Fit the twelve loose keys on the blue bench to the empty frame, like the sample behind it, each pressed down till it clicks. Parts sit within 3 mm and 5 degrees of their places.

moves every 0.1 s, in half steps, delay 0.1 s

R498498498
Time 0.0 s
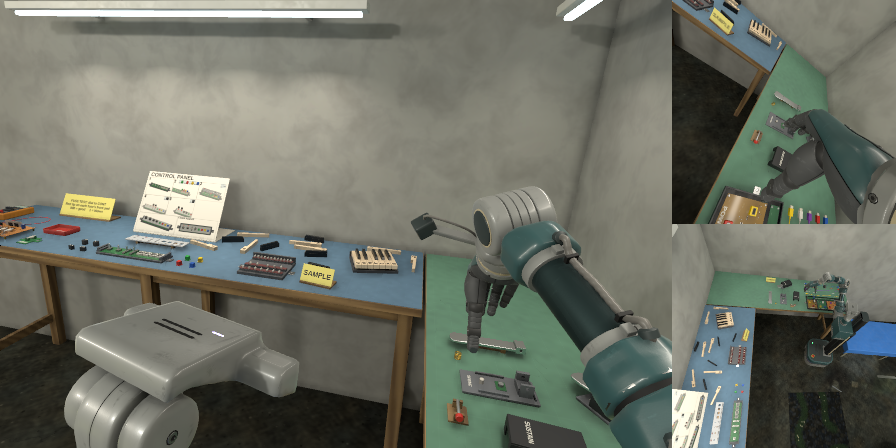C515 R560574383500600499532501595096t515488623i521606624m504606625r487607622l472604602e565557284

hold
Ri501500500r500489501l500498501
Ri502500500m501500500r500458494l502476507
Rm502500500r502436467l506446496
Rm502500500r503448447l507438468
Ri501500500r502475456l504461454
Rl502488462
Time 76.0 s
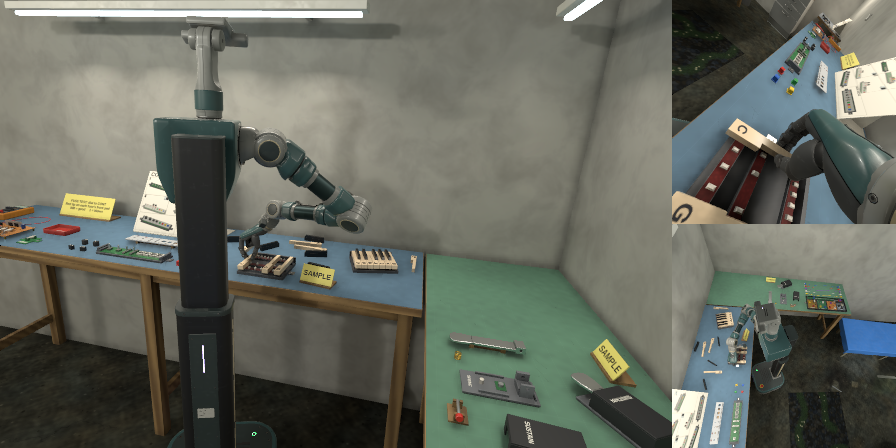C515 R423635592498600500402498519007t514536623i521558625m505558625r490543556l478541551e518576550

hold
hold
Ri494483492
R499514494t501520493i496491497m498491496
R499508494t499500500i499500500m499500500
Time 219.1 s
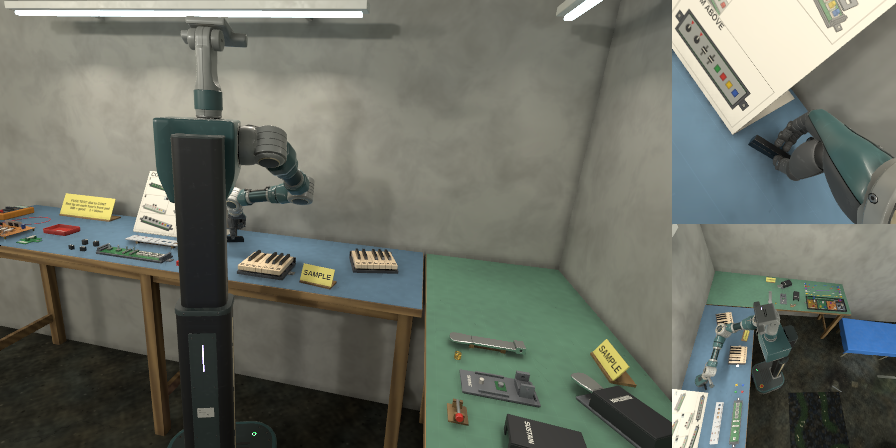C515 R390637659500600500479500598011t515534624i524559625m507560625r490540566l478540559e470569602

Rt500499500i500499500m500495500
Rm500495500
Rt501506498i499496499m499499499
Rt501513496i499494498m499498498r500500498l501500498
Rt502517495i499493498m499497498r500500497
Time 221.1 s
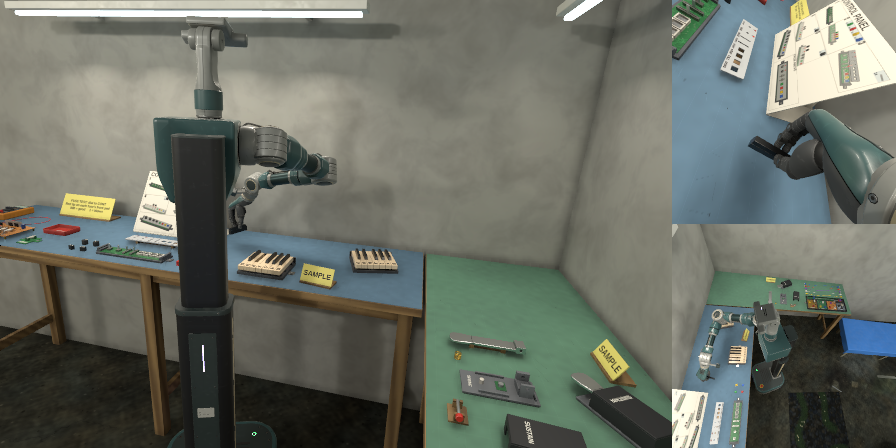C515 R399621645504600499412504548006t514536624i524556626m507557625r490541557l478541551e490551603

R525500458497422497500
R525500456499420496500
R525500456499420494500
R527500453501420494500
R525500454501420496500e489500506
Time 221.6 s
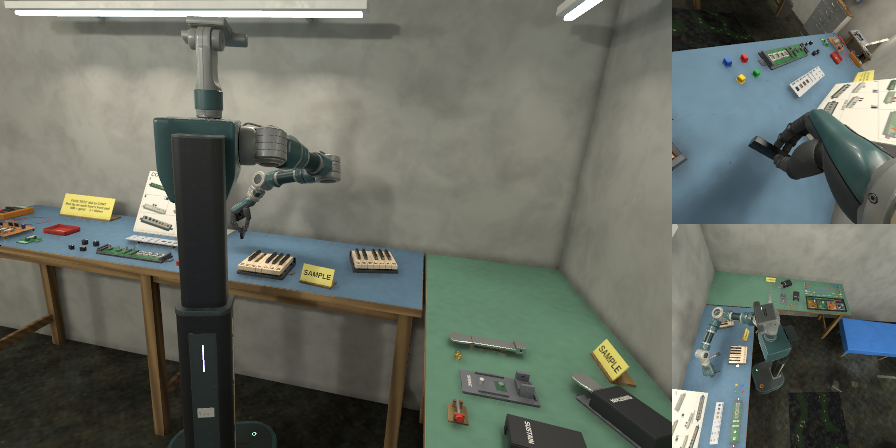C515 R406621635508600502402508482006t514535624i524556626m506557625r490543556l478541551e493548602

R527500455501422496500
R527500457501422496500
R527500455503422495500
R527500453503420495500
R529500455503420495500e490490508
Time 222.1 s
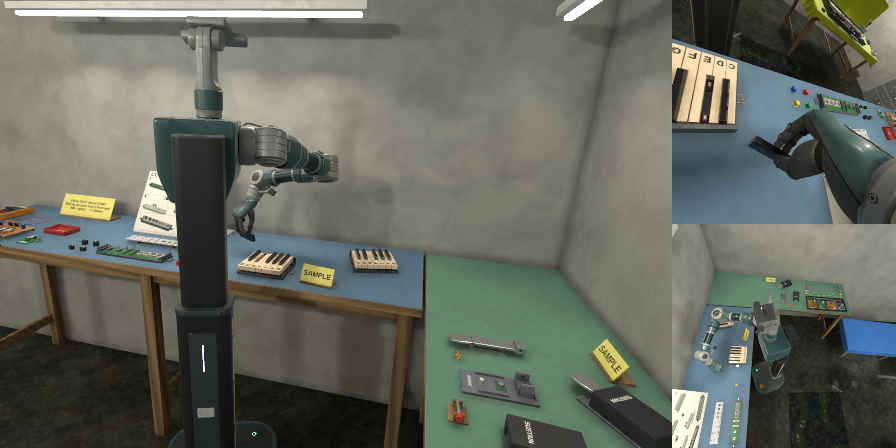C515 R413621624507599510435512425006t514535624i524556626m506557625r490543556l478541551e492548603

R529500455503422495500e488486511
R529500457503422497500e492488508
R527500455503422497500e495492505
R529500455504422499500e497488505
R529500457504422499500
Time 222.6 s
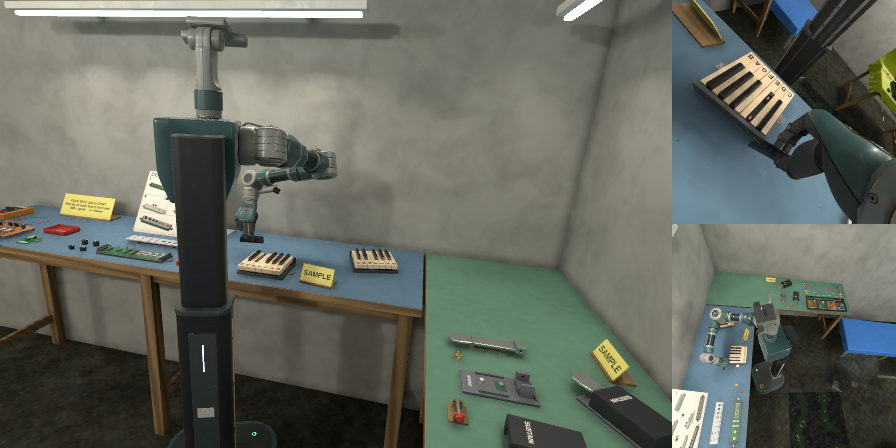C515 R420621614499599516498516401006t514535624i524556626m506557625r490543556l478541551e490546605

R529500457504422499500
R527500457504422499500
R529500457504422501500
R530500459502424502500
R528500459502426502500
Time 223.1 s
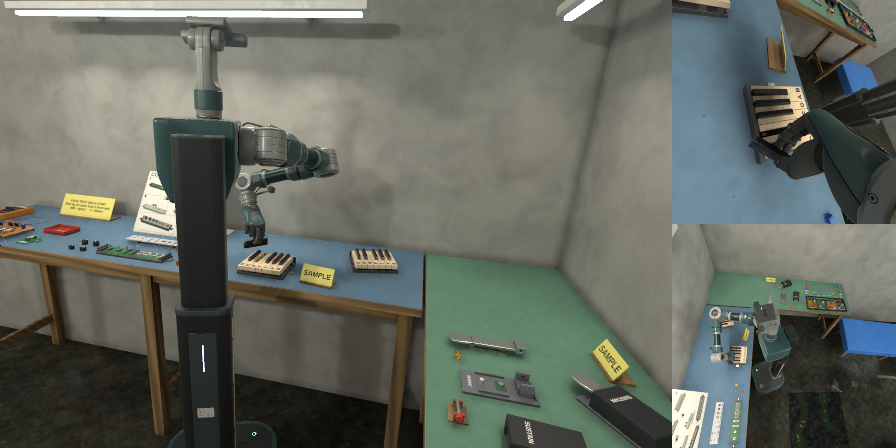C515 R428622603487598516561520423006t514535624i524556626m506557625r490543556l478541551e491543605

R524500462502430502500e510486498
R523500464502436502500e512484497
R520498471502446502500
R515500476500458502500
R510506481500470500500
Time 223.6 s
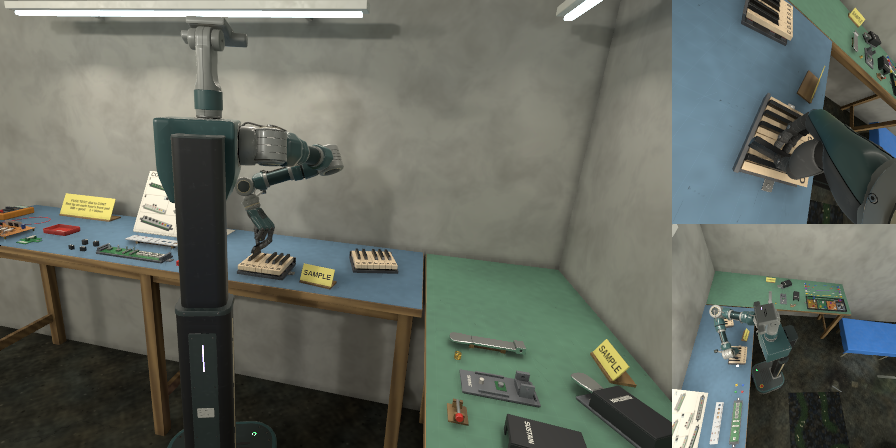C515 R433622595478597508590523464006t514535624i524556626m506557625r490543556l478541551e494540604

R506520489500478500500
R502526491500486500500
R501524496
R499516496
hold
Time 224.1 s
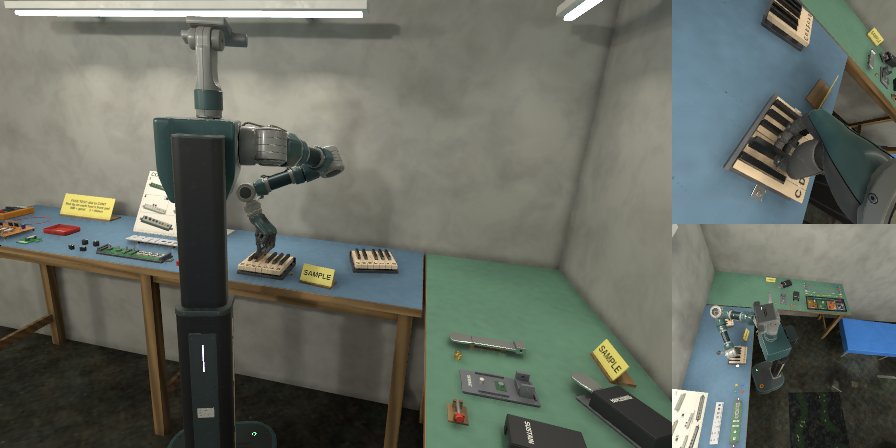C515 R435626593477597504595524481006t514535624i524556626m506557625r490543556l478541551e494542603

hold
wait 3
R500500498
R500502498500504500500
R502504498500506500500
R505506497
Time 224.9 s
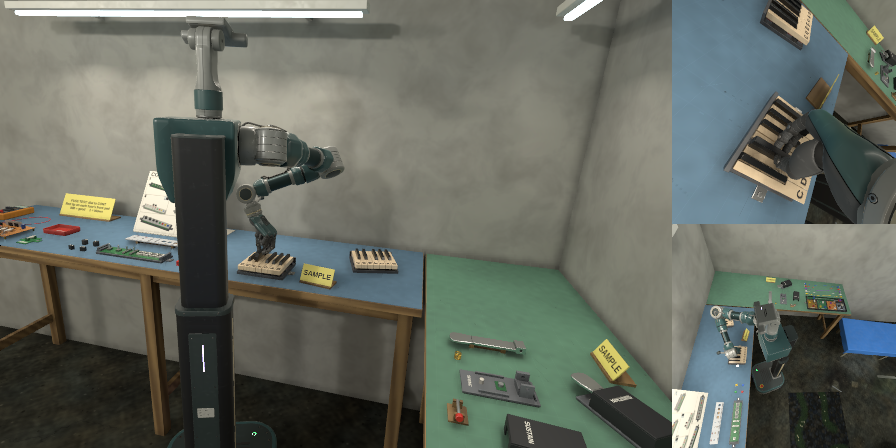C515 R435627593477597505595524479006t514535624i524556626m506557625r490543556l478541551e494543603

R505506497500500498500
R501506496499500494500
R495504497497500486500t501512496i498491496
R489506498494500475500
R486506501493500469500
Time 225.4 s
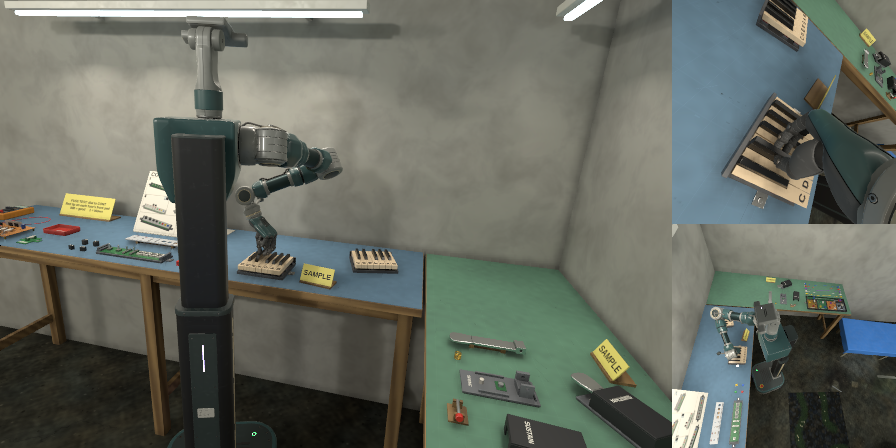C515 R436629592482598503596518478006t514535624i523556625m506557625r490543556l478541551e492544604

R484506501494500471500
R488506501497500478500
R493506497499500486500
R498506498
hold
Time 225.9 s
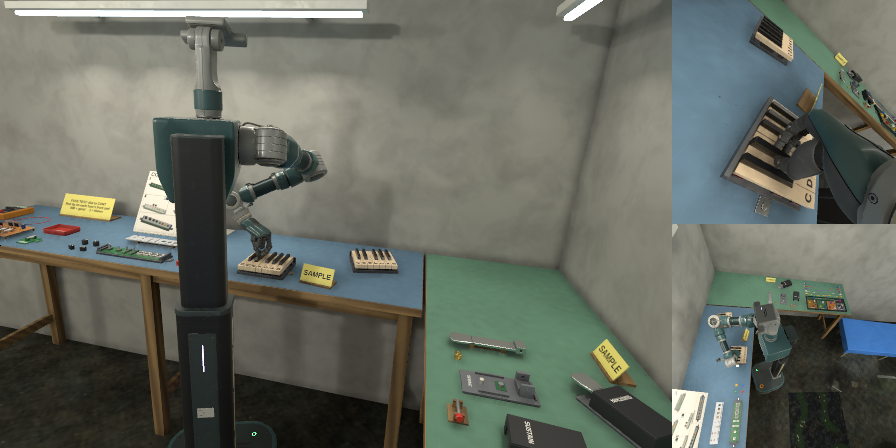C515 R434630593502600500597498478006t514535624i523555625m506556625r490543556l478541551e478548609

hold
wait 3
R500500498
Rt502510497i499494498m500497498
Rt501503499i500498499m500499499
Rt500499500i500501500m500501500
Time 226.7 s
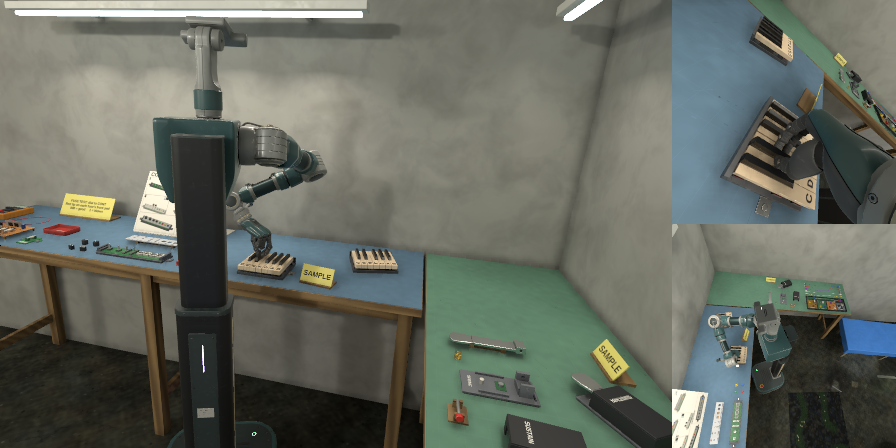C515 R434631593502600500597498477006t514535624i523555625m506556625r490543556l478541551e478548609

Rt500499500i500501500m500501500
Rt500499500i500502500m500502500
Rt500499500i500502500m500502500
Rt500499500
hold
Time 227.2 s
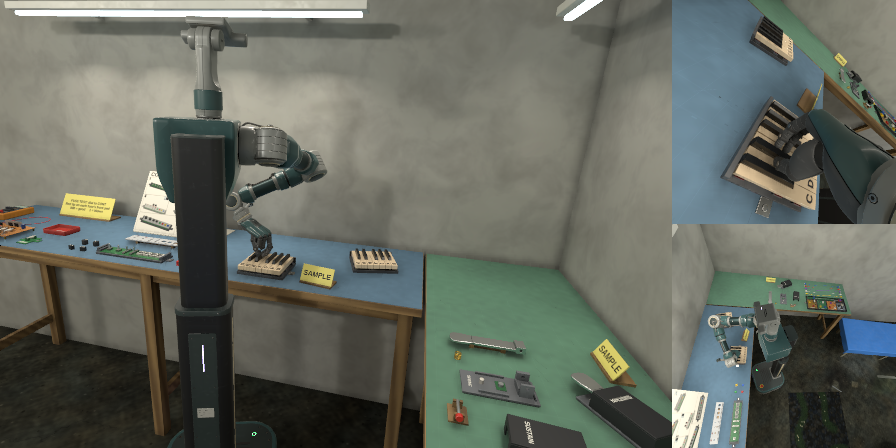C515 R435631593502600500597498477011t514532624i523558625m506558624r490543556l478541551e478548609

R497498497t501500500i500502500m500501500r500499502l500499501
R497494497r500498506l501498505
R498490498t501501500m500501501r500499505l500499504
R498484498r500499503l500499503
R498480498500498502500i500501500r500500502l500500503
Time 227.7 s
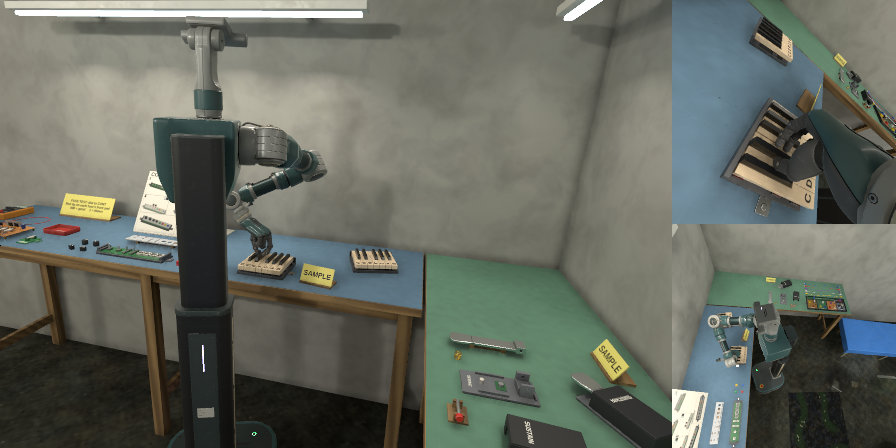C515 R434630593502600500597498478013t514532624i523560625m506560625r490541560l478540554e478547609

R498482498501496504500r500500502
R500486498503496503500r500500502l500501503
Rm500501500r500500502l501500502
R497496497r500500502
Rr500500502
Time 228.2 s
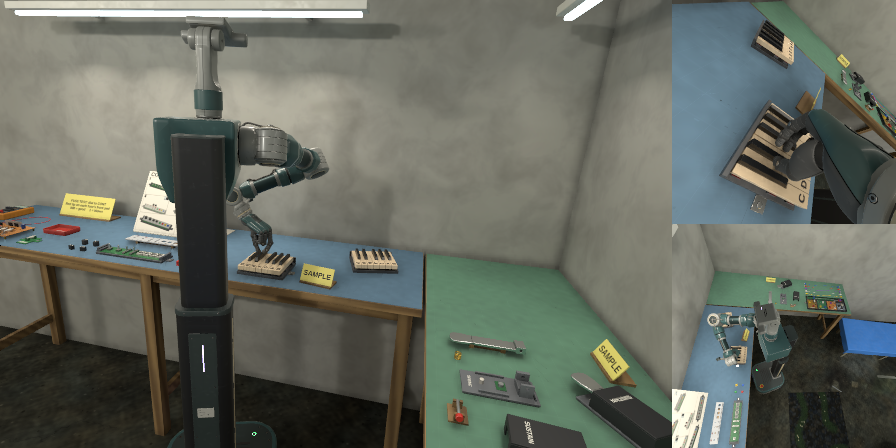C515 R435626593500600501598500480013t514533624i523561625m506561626r490541564l478540558e480545609

Rt501506500i500496501m500495500r500499502l500499501
hold
R500500498500498500500i500495500m500494500
Rt500505500i500493500m500494500
R498500498500500500500t500505500i500493500m500494500
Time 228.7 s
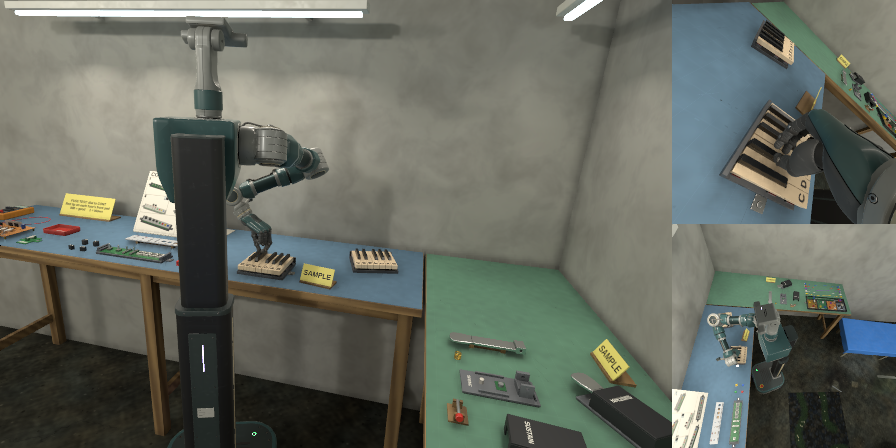C515 R434626593500600501598500480004t515538625i524557626m506556626r490540566l478539560e480545609

Rt500503500i500496500m500498500
R498502498t500506498i499495498m500496498r500500499
R499506496t500508497i499495498m500495498r500501498l501501498
R499512496r500500497l501501497
R500514498t501505499i500499500m500498500r500500497
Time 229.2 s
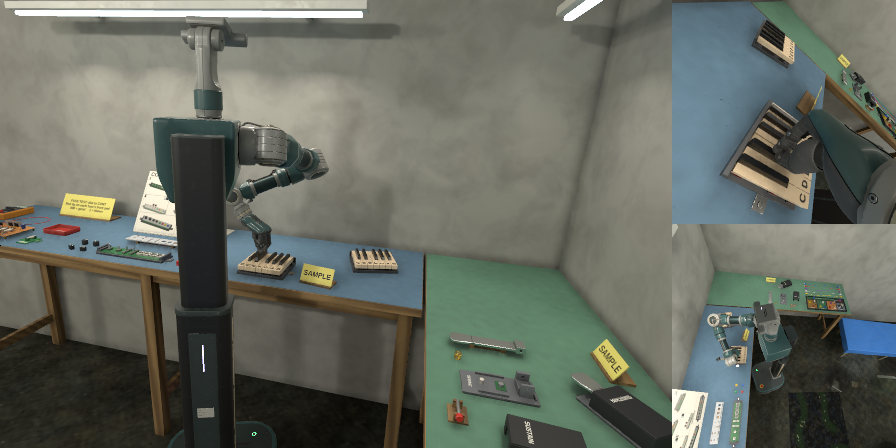C515 R434627593500600501598500480000t514541624i523549625m506550625r490540565l479539559e480546609

R500512498t501504499r500500497l500500498
R500514498t501506499r500501499
R500516498t501508498i499498499m500498499
R500518498t501509497m500498499r500501500
R500516498t501508497
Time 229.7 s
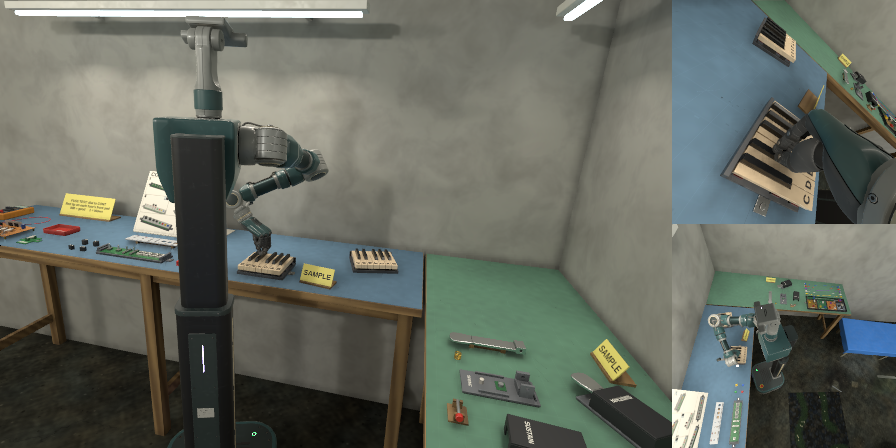C515 R435629593500600501598500480000t515541625i523549625m506548624r490541562l479540556e479547609

R499516496t501509497
Rt501511497i500498499m500498500r500500498l500501499
Rt501512496l500501498
Rr500500497
R500514498t501509497i500499499m500499500
R500506498r499500500
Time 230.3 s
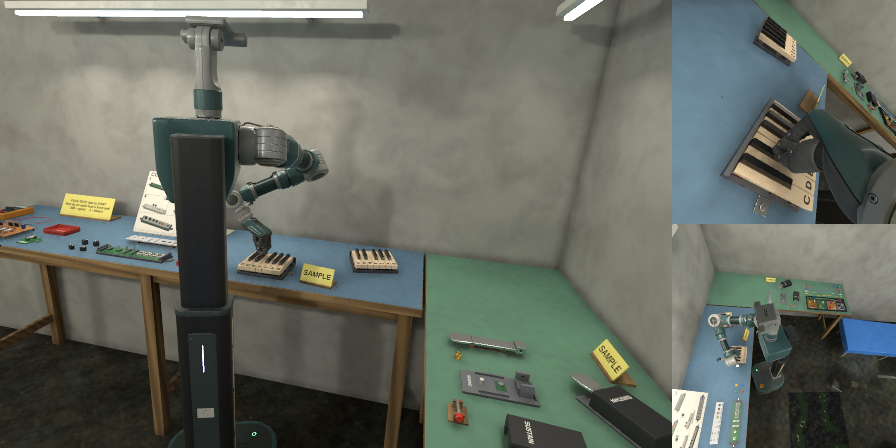C515 R435630593500600500598500480000t515541625i523548625m506548623r490541559l478540554e480547609

R499498496t502516495i498496498m499496499
R499488496t501509497i499500499m500499500r500501500
R499474496t501507498i500503501m500499500e501478506
R497446497t501498500i502509502m501507501r500500501l501500501e497448513
R497422495t501481501i504523502m501521502r500498503l501499504e497428515
R494406489t501473501i502530501m500531501r500499503l500499504e499416515
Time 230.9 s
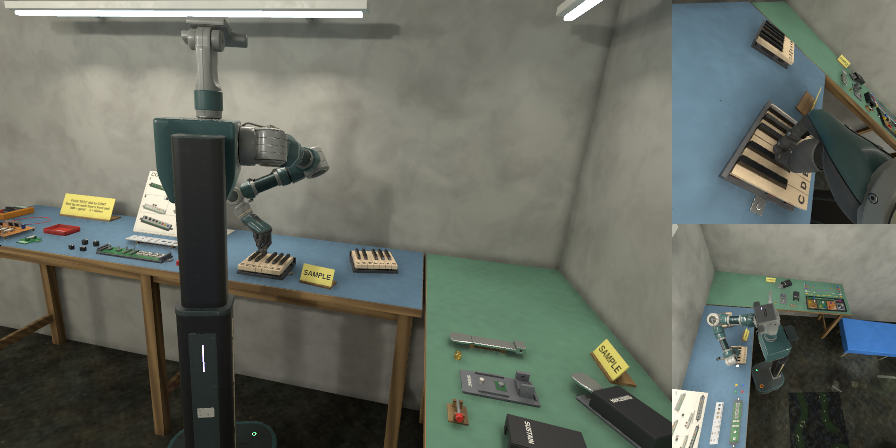C515 R435624593500600501598500480000t515542625i523550626m506551625r490542559l478540554e480542610

R493404477t500471500i501528499m499524500l500500503e496418511
R488412454t500482499i498518498m499516499r500500502l500500502e486436509
R483426432m500507499r500500502
R483454422t500497499r500500502
R484480426r500500502
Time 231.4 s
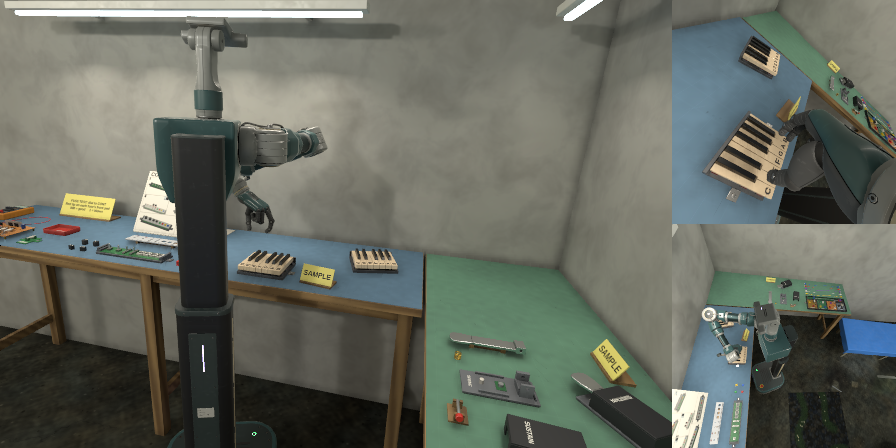C515 R433602585500600501598501480058t515511625i524584626m506583626r490540564l479540559e476525613

R487496439
R488500454e453480510
R492504471r500500501
R495504485
R498506492
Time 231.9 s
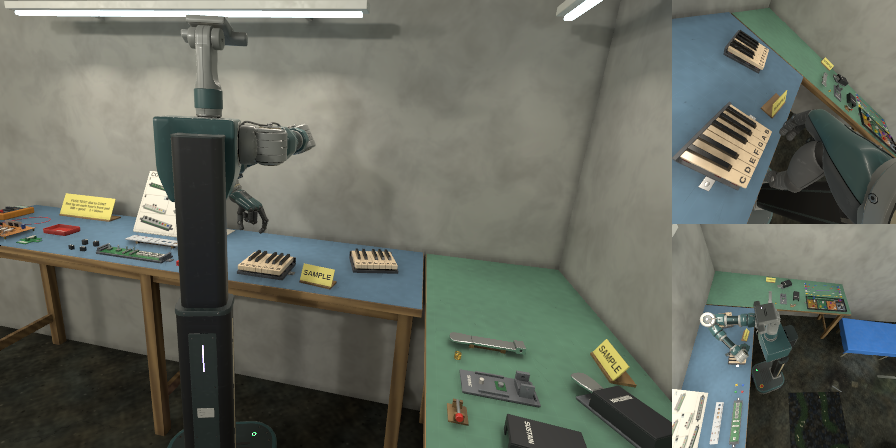C515 R430600571500600501598500480060t515510624i524585626m506584625r490540566l479540559e465524615

hold
hold
hold
hold
hold
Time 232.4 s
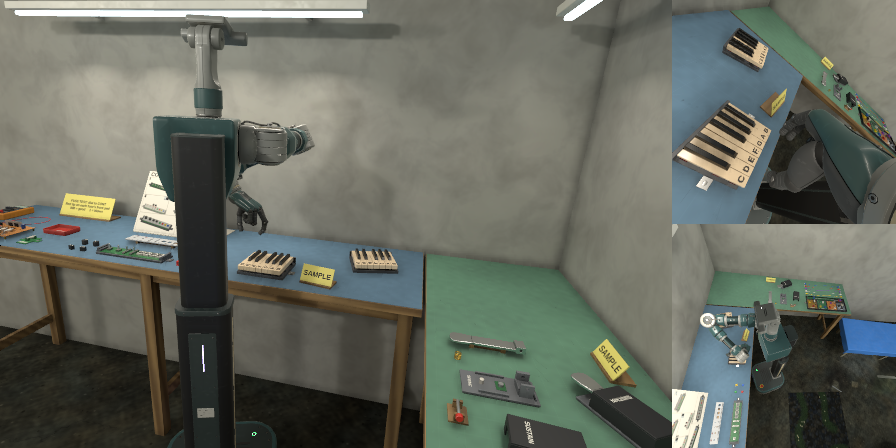C515 R430600571500600501598500480060t515510624i524585626m506584625r490540566l479540559e465525615

hold
hold
hold
hold
hold
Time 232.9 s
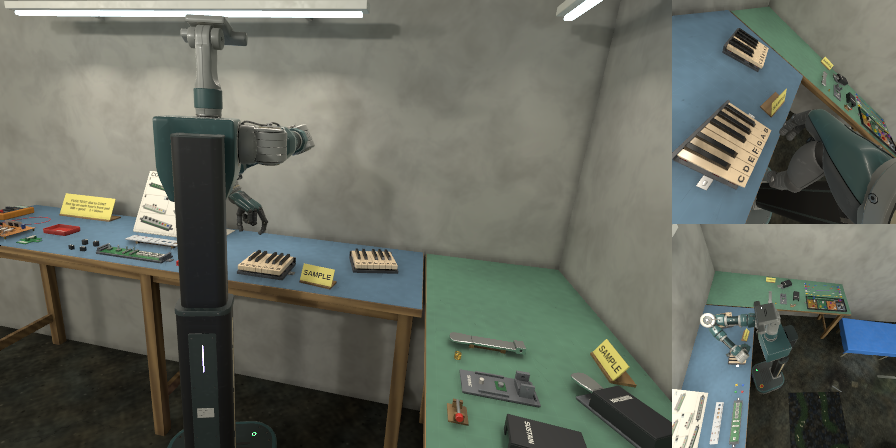C515 R430600571500600500598500480060t515510624i524585626m506584625r490540566l479540559e465525615

done
